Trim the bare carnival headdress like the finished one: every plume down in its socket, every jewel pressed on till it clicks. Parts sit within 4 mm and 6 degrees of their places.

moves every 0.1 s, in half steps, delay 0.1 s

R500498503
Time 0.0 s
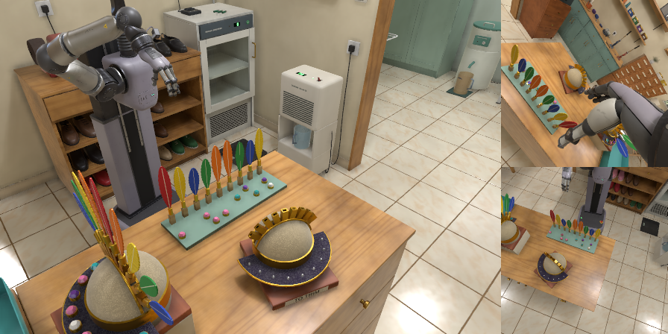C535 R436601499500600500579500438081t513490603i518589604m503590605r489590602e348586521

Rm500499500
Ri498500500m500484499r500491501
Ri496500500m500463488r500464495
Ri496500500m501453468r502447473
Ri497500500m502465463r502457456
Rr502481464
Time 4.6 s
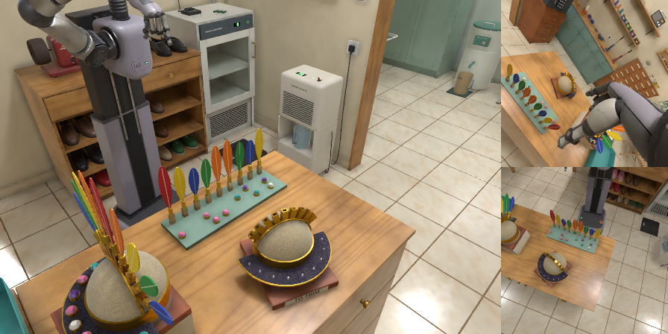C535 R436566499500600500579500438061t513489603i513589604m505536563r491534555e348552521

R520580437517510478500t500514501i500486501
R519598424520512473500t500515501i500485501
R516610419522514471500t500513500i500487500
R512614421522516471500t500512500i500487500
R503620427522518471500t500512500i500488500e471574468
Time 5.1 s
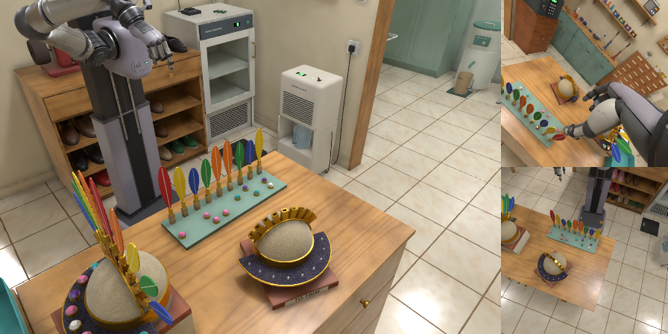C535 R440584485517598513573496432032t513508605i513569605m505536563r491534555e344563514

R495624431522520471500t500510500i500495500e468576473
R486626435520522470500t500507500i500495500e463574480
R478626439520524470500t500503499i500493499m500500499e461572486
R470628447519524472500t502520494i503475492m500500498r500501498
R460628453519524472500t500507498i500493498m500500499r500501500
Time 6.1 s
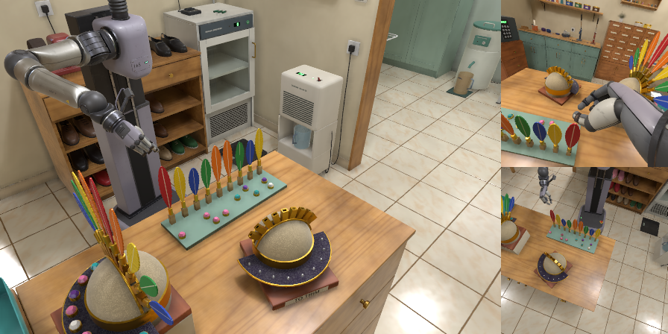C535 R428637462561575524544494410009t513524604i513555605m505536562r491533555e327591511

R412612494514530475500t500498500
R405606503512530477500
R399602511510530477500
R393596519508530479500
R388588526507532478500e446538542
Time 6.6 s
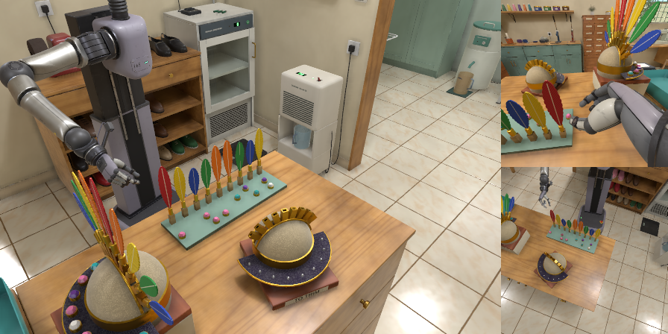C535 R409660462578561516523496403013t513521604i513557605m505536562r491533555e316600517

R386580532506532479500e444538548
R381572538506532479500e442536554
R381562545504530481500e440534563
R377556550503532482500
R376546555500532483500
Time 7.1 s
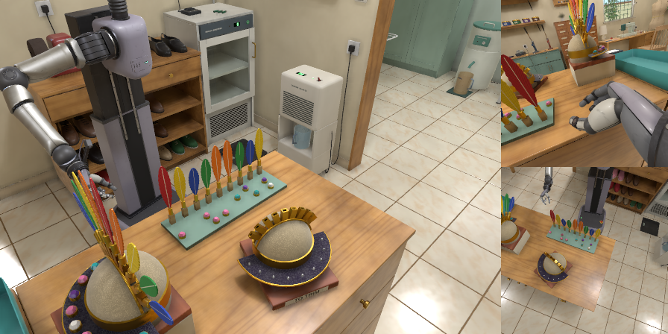C535 R384676468588548499499499400013t513521604i513557605m505536562r491533555e304607529

R376538559500532483500
R376528565499530484500e449512582
R382520564498528486500e454506581
R404512555497524488500e465502566
R426508542497518490500e477498548
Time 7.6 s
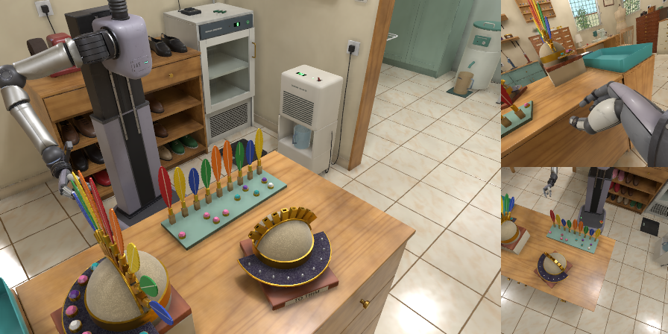C535 R358683480590537479477500403013t513521604i513557605m505536562r491533555e293609546

R458504526e488500526
hold
R498498503500502500500
hold
hold
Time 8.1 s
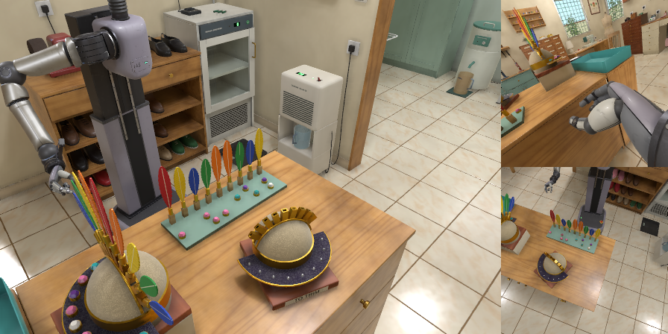C535 R351683484590534473471500404013t513521604i513557605m505536562r491533555e291609549

hold
B502501500
B506506498
R503500500 B513512496
B521518494
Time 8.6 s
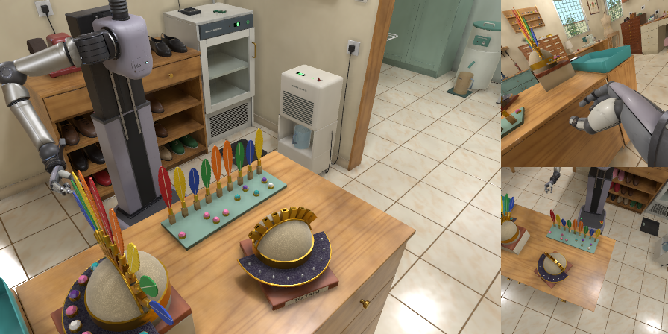C535 R353684484590534472470500405013t513521604i513557605m505536562r491533555e294609550

B528524492
B534529490
B539534488
B544538486
B548541485
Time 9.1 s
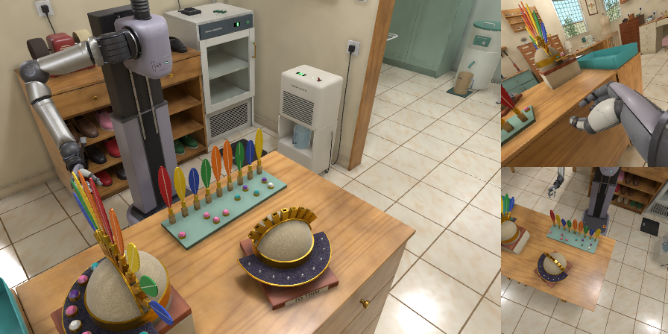C535 R372684486589534468466500406013t513521604i513557605m505536562r491533555e316609554

B551543485
B552545485
B553546484
B554546484
B553545484
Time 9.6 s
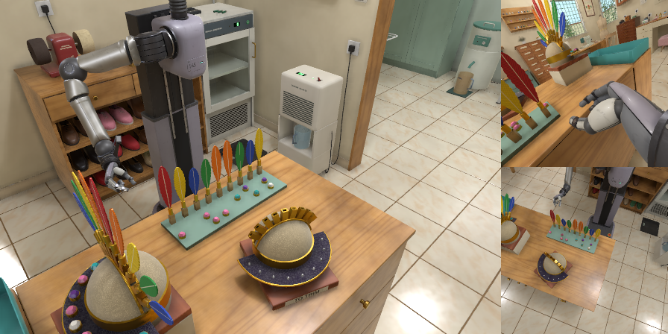C535 R401683487586534463461500408013t513521604i513557605m505536562r491533555e349609558

B550543485
B547541485
B544538487
B539534488
B533528490
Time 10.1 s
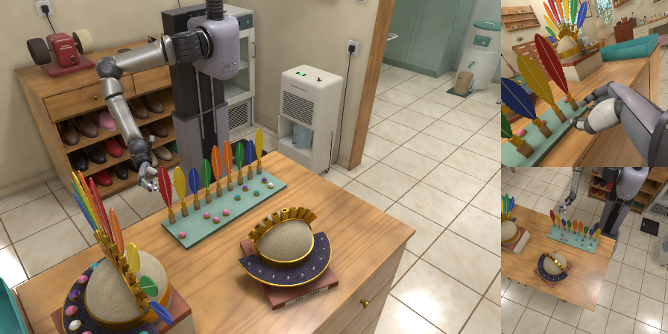C535 R427683486584534459456500410013t513521604i513557605m505536562r491533555e379609560

B527523492
B520518494
B513512496
B506505498
hold
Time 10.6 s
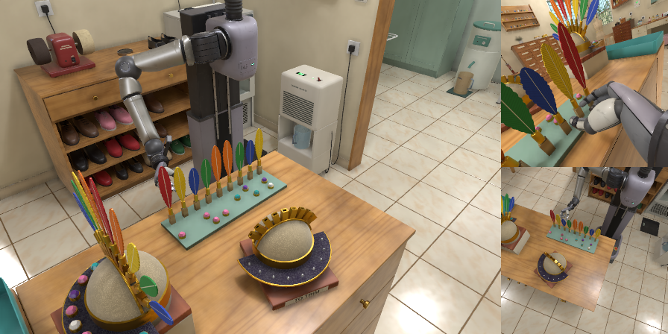C535 R438683485584534457454500411013t513521604i513557605m505536562r491533555e390609560

hold
R519508494
R539514486
R548520480
R544520480
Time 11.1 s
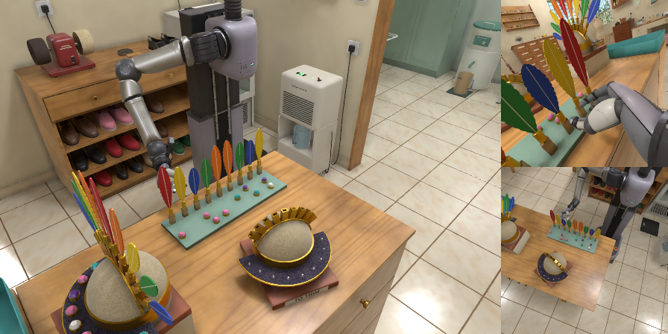C535 R441686483584534457454500411013t513521604i513557605m505536562r491533555e391613558

R530512486
hold
hold
R502500501
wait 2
R510500498502504501500
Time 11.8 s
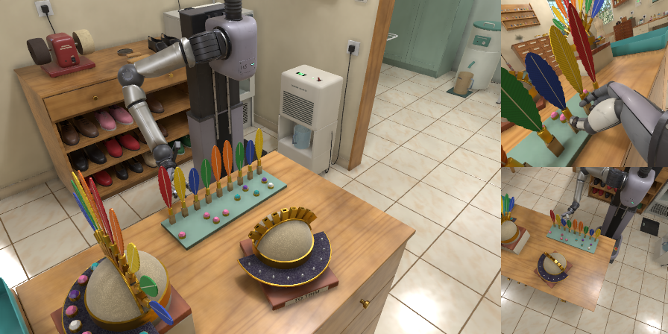C535 R445687482584534457454500411013t513521604i513557605m505536562r491533555e392615557

R518500496502510501500e503520517
R526502493502512501500e504528518
R529504492502510501500e507528513
R530508490e508526502
R529508488
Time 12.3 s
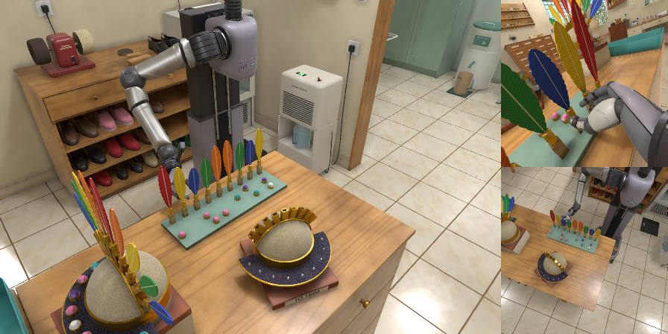C535 R448688480581535453449501414013t513521604i513557605m505536562r491533555e393620559

R521506490
hold
R505500498
Rt500504500i500497500
Rt500505500i500496500
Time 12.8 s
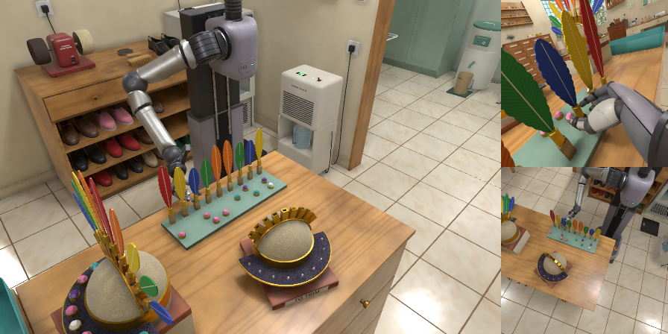C535 R451689479580535452449501414013t513521604i513557605m505536562r491533555e394622558

Ri500496500
Rt500504500i500495500
Rt499503500i500496500
Rt499503500i500495500
Rt499500500i500498500
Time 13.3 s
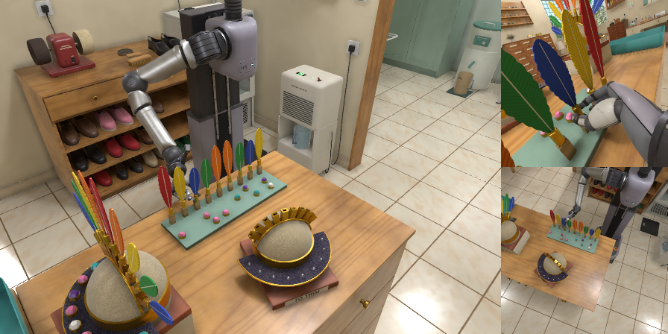C535 R451689479580535452449501414004t513527604i513551606m505536562r491533555e394622558

Rt501504499i501496499
Rt501508497i501492497m500500498r500501498
Rt502511496i502490496m500500497r500500497
R502496501
R500476500t501511497i502490496m500500497r500500498
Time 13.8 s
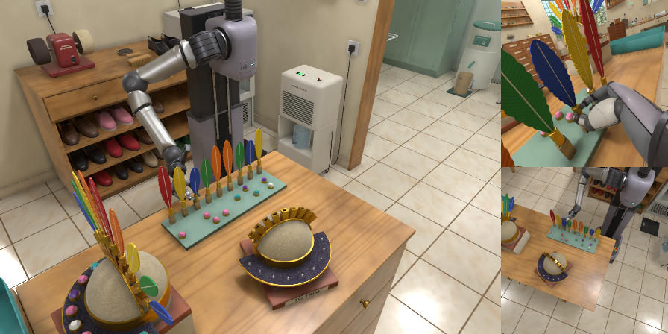C535 R451689479580535452449501414002t513528604i514549605m505536560r491534553e394622558

R500454500r500500498
R501432503499500502500m500500497r500500498
R498416508498500504500e477446527
R494398521495500506500i501490497m500500497r500500498e475438550
R491384531490500511500e476434564
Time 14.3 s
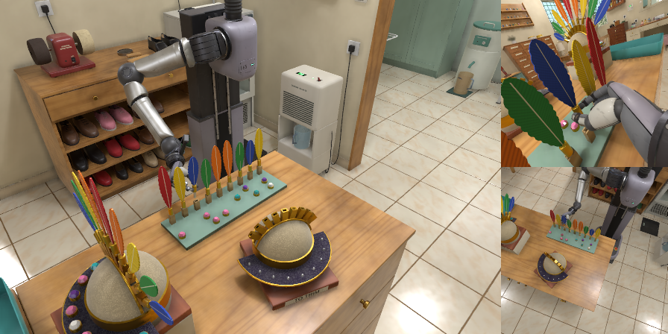C535 R450676480580536452449500414002t513528604i514550605m505537556r491534550e390612562

R501372530485502517500
R520370517482502522500i502489496m500501498r500501498
R552384491482504527500
R581406465484504528500
R602432444488506528500
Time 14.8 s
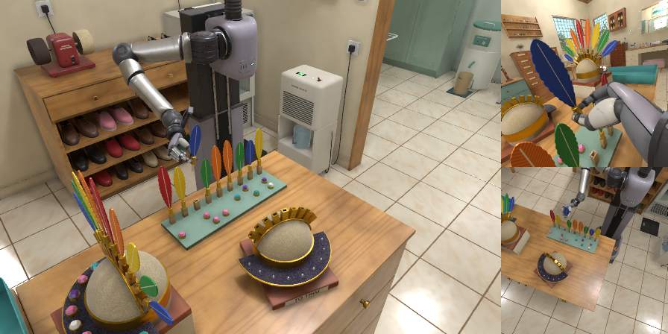C535 R455651481572543446448482416003t513528604i514549605m505538553r491535548e388599564

R614450435492506525500m500500499r500501499
R618464432493506523500
R622472432493506523500
R623480435491508522500
R627484439491508522500
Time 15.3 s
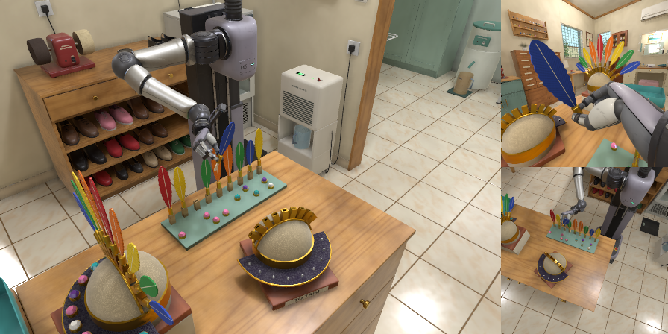C535 R479643467562551440449468420003t513528604i514549605m505538552r491535547e400600534

R631494450491508522500
R635500459489508521500
R637510469486510522500
R639520474482510522500e670510418
R638530476481508524500e669522440
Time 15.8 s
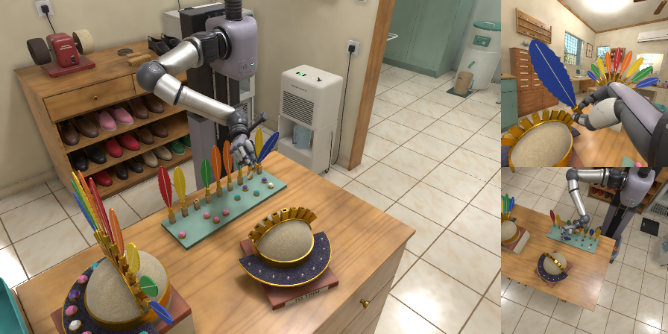C535 R506644457549554432450453427003t513528604i514549605m505538552r491535547e431599510

R636538475479508523500
R633544473481508524500
R630546474479508523500
R628550473481506524500
R624550473481506524500t502511497r500501500
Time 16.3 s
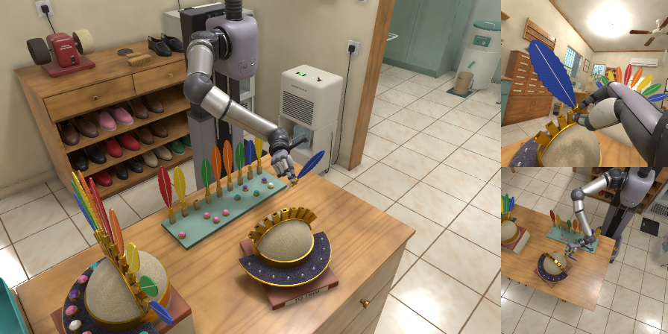C535 R534654450535551421456435438003t513528604i514549605m505538552r491535547e466607506

R610548473484506523500
R594542474486504520500
R573536476488504514500
R556528479490502511500
R535516489
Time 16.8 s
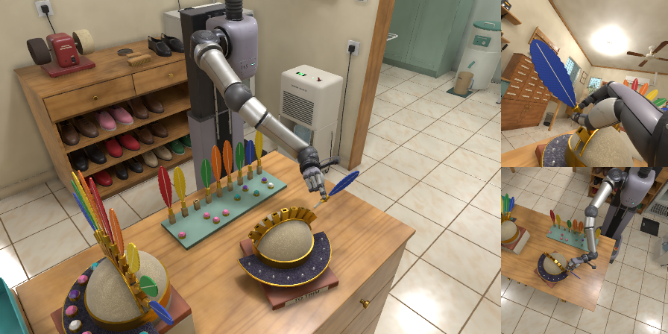C535 R552663444525546415463424447003t513528604i514549605m505538552r491536547e493620519

R516506495
hold
hold
hold
hold
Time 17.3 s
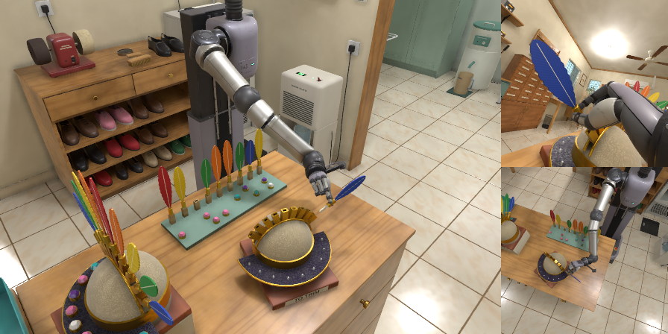C535 R555664443525546415464422448003t513528604i514549605m505538552r491536547e496623522

hold
hold
R501494503
hold
hold
R500498504
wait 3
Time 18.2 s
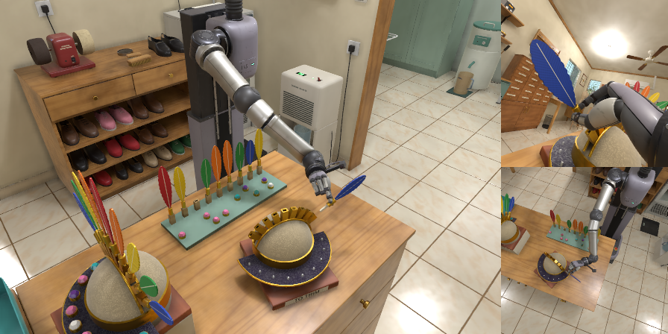C535 R555663443525546415464422448003t513528604i514549605m505538552r491536547e496622522

R495500502498502499500
R488504501497502496500
R485506499496502494500
R481508497496502494500
R481508497
R482508495
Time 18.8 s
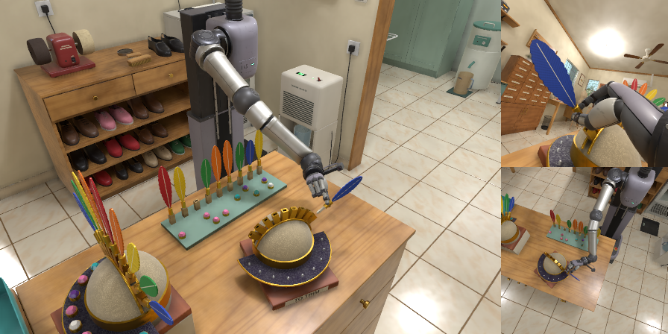C535 R552665442525543413461423450003t513528604i514549605m505538552r491536547e495624522

R482510495498500499500
R479514494
R475516492
R475516492
R482510495
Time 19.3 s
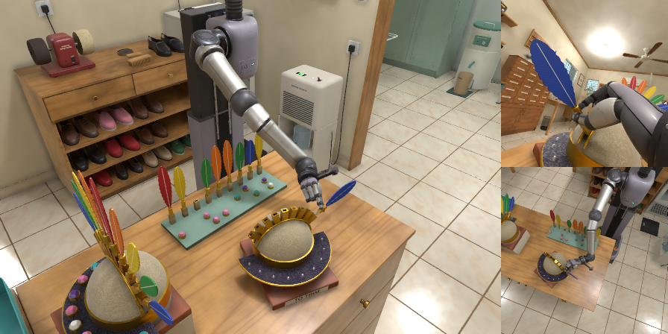C535 R547668440525543413461422450003t513528604i514549605m505538552r491536547e493626522

hold
hold
Rt502511496i501490497
R499498502
hold
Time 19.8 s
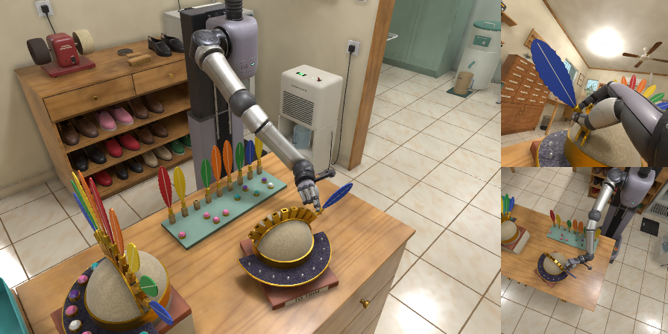C535 R546669440525543413461422450003t514529604i513550605m505538552r491536547e492626522

Rt501505498i501495498
Rt499499501i500499500
Rt500498501i500501500
Rt500497500i500502500
Rt500497499i500503499
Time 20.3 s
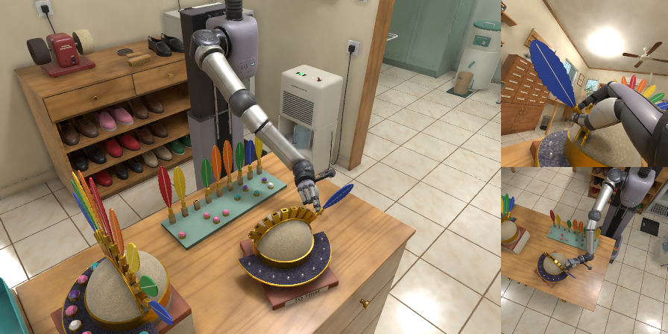C535 R546669440525543413461422450006t514526605i513551606m505538552r491536547e492626522

Ri500503500
Rt500499500
Rm500500502r500499503
R497492514t499500500m500499506r500499504
R491480536t499500500i499501500m500499504r500499504
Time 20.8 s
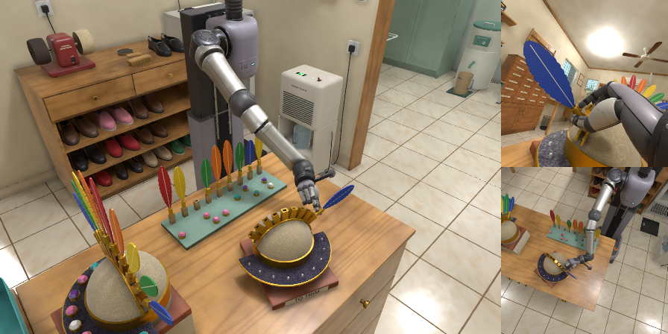C535 R546669440525543413461422450009t513524604i513554606m505537555r491535549e492626521

R472466555504498497500t499497500i499503500m500500506r500499505e432450439
R449454566508498493500m500500504r500499504
R423442564514496487500i500502500m500500504r500499504
R401436557521494481500
R384434551525492477500m500500502
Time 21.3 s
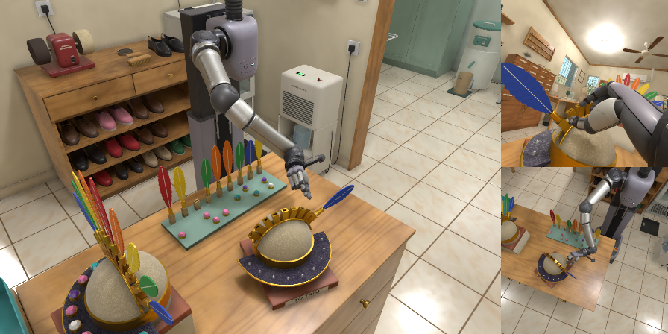C535 R535660452530547417458429444013t513521604i513558606m505536561r492534555e472612508

R374434548527492473500
R372438549527492473500
R373442552526492475500e321458521
R371450551523490476500
R367458549521488477500
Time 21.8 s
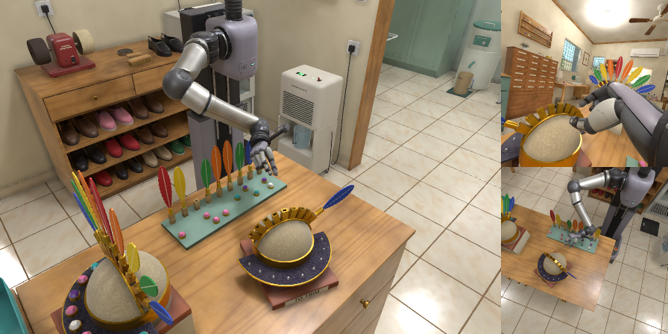C535 R509648462544556429451449429014t512521604i513558606m505536562r492534555e436600508

R364468543516486477500
R362478542514486478500
R361488539512486477500
R359498538511486479500
R360506537509486478500
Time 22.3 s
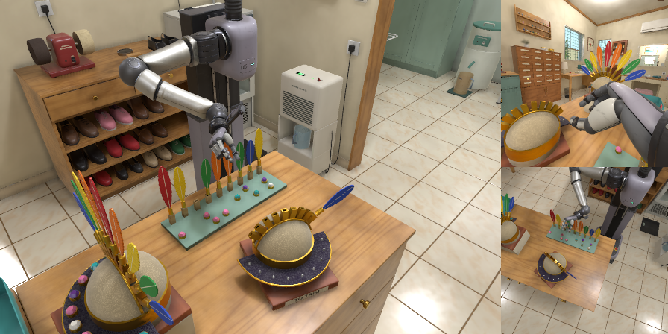C535 R480644471560554441451466420014t512521604i513558606m505536562r492534555e400600535

R361518539509486478500
R367532545510486476500
R380554551511488474500
R404580557514488473500e487540632
R441608555515488474500e502554575
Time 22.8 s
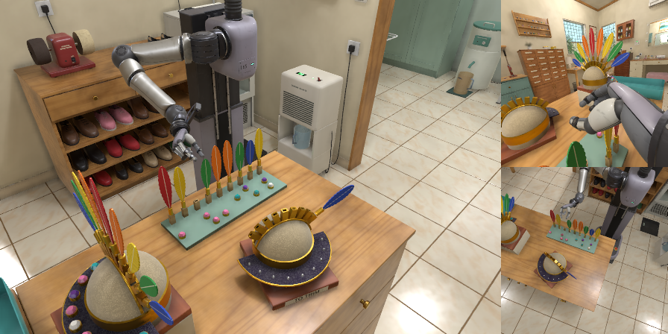C535 R453652480574545450454480413014t512521604i513558606m505536562r492534555e388603570

R476622548515488479500e504540513
R500618536512490481500e506534470
R512606524511490483500e508532453
R519594516508492484500e512538450
R519584512509492487500e516544454
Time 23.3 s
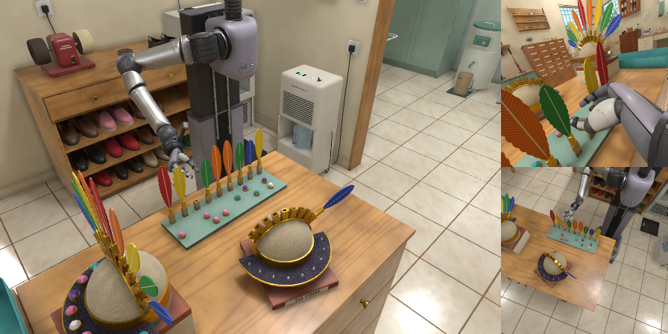C535 R451675488584537460459494409014t512521604i513558606m505536562r492534555e389612568

R518574509507494490500e515538461
R514558507506494492500
R509534505
hold
hold
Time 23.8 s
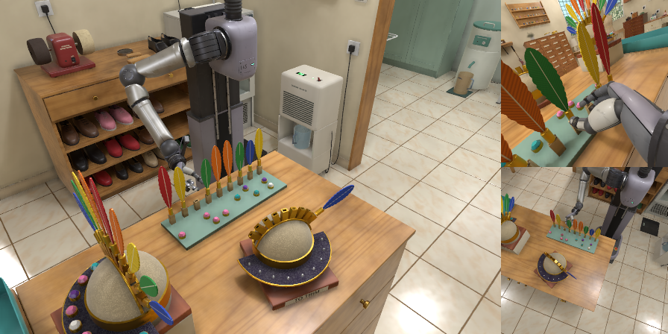C535 R454686490587534464462500408014t512521604i513558606m505536562r492534555e392617562

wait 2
R503500499
R508502497499502502500
R520508492501506503500
R531512487503510504500
R539514486504510502500
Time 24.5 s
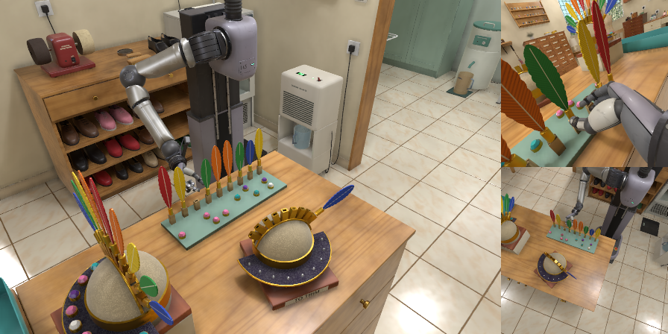C535 R455687489586535463460500408014t512521604i513558606m505536562r492534555e393620563

R535512489504510502500
R522508493
R511502496
hold
Rt500505500i500494500
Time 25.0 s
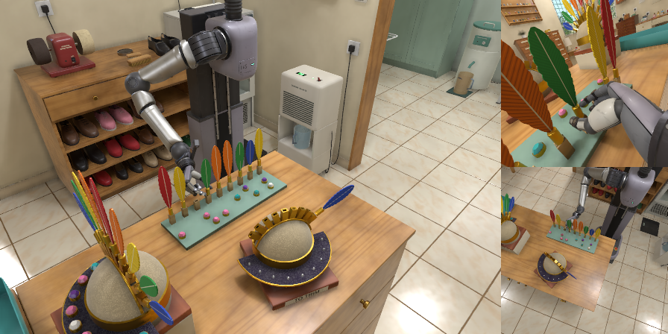C535 R460689487584536459455501411014t512521604i513558606m505536562r492534555e395625563

hold
Ri500493500
Rt500504500i501493500
R502500501t500504500i501493500
Rt500501500i501496499
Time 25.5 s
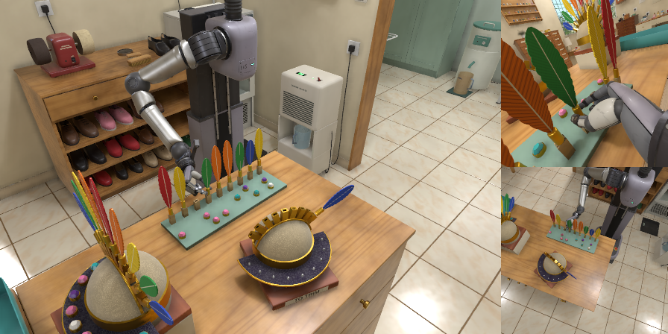C535 R460689487584536459455501411005t513526605i513550606m505536562r492534555e395625563

Rt500504499i501494498m500500499
Rt501508497i502490496m500500498r500500498
Rt501511496i502488495m500500497
Rm500500497r500500497
R503490499m500500497
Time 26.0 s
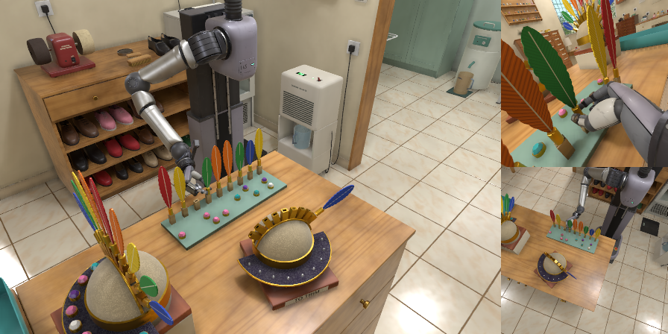C535 R460689487584536459455501411003t513527604i514548606m505537560r492534554e395625563

R503468499m500500497r500500498e491484509
R502444496499500502500r500500498
R504422493m500500497r500500498
R507406481498502508500
R515390465500504513500m500500498r500500498
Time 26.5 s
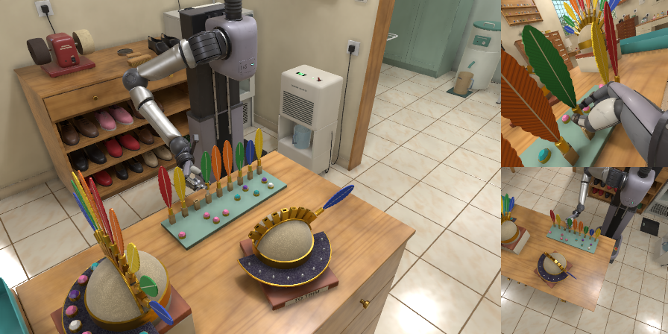C535 R460680486583537459455501411003t513526604i514548605m506537556r492534550e392618564

R525380450498508521500
R542378439498508526500t502511497m500501498r500501498
R563390433497510528500
R584406433494510529500
R602424435493510528500
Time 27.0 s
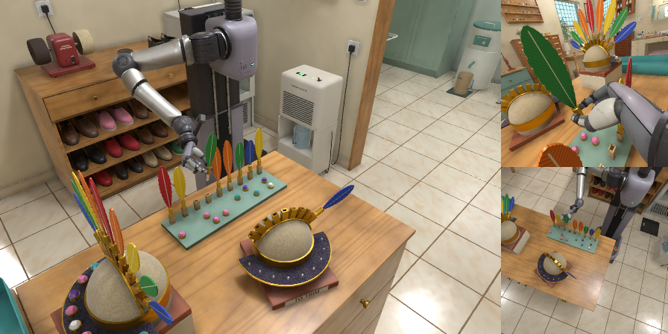C535 R467656474574549454451492413004t513526604i514548605m506538553r492535548e393602548

R618442441491510527500r500501499
R628460446488510523500
R634476452486508522500
R638492454485508521500
R640502454481508520500
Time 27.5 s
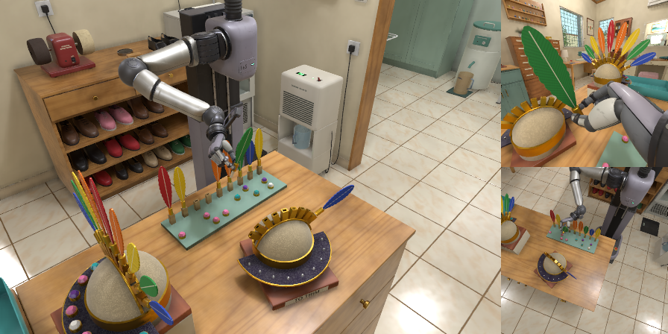C535 R491647462561557445448476418004t513526604i514548605m506538553r491536547e414598519

R640512454479508519500
R638516454478508518500
R638520453478506518500e668518455
R637522455478506520500
R634526456480506521500
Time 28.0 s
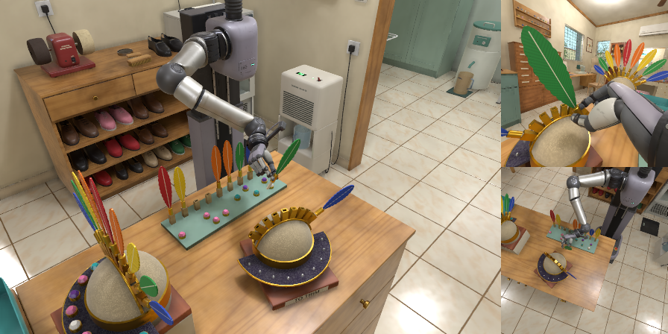C535 R520650450549556433448457426004t513526604i514548605m506538553r491536547e450599505

R626526459481506520500
R611526462482504518500
R591522468486502515500
R564516476490502511500
R536508487
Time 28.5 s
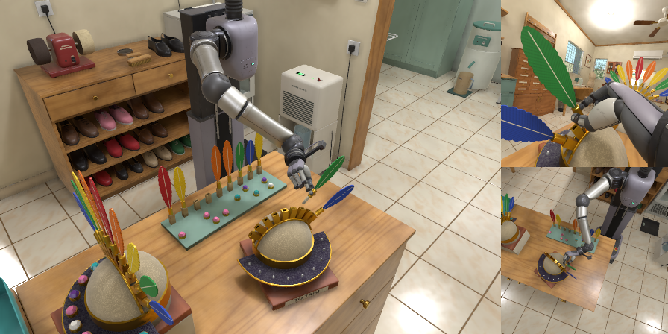C535 R543656441539553425453441434004t513526604i514548605m506538553r492536547e479608509

hold
hold
hold
hold
R496500498502500496500
R491504495504500493500
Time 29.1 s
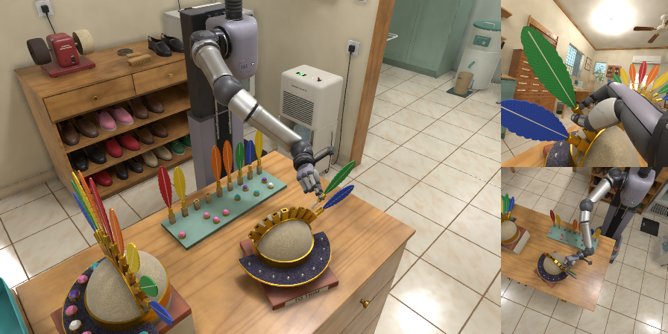C535 R546657440538552424453440435004t513526604i514548605m506538553r491536547e481609510

R488508494
R487512495
R486516497i501490497
R484518496
R480520495
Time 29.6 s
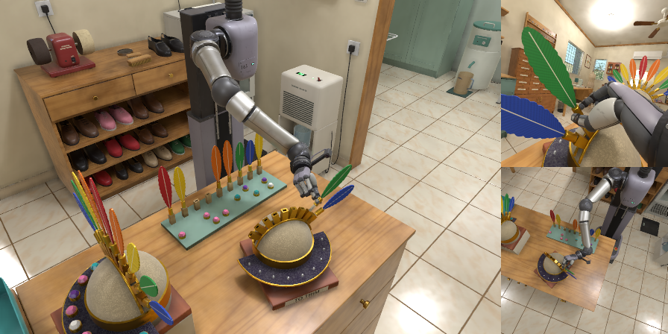C535 R543660438540552425451442434004t513527604i513548606m506538553r491536547e479610509

R480520495
R486514497
hold
R497500501
hold
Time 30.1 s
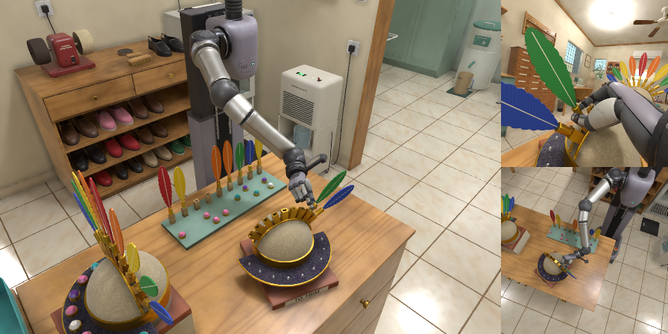C535 R541663437540552425451442434004t514527604i513548606m506538553r491536547e478611509

hold
Rt501505498i501494498
Rt499500500i500501500
Rt500499500i500502500
Rt500498500i500503500
Rt500497500i500504500
R501498503t500497500
